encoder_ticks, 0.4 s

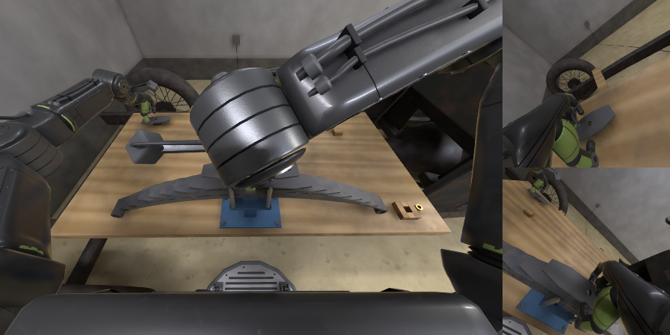R joints 126 12 -87 130 92 -96 116, 297 2 192, 1 -8 -100, 100 0 1, 23, tips 16 21 106, 16 74 108, 6 45 63, -10 43 56, -22 42 51. L joints 88 41 -91 46 79 -51 20, 695 409 38, 0 0 -100, -98 -18 0, 33, tips 15 -14 109, 15 -80 110, 6 -43 74, -10 -40 66, -21 -39 59. Torso joints 306. Base. Head 0 52. Camera 98 2 467, 61 0 -79, 0 -100 0
3479,2186,1060,3532,3095,951,3364,23,16,21,106,16,74,108,6,45,63,-10,43,56,-22,42,51,3044,2509,1007,2568,2946,1469,2275,33,15,-14,109,15,-80,110,6,-43,74,-10,-40,66,-21,-39,59,306,0,0,2048,2046,2640

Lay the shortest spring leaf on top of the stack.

3487,2183,1042,3537,3092,969,3372,8,17,39,100,19,55,100,6,45,63,-10,43,56,-22,42,51,3045,2509,1007,2568,2946,1469,2275,34,15,-14,109,15,-81,111,6,-43,74,-10,-40,66,-21,-39,59,305,0,0,2048,2045,2640
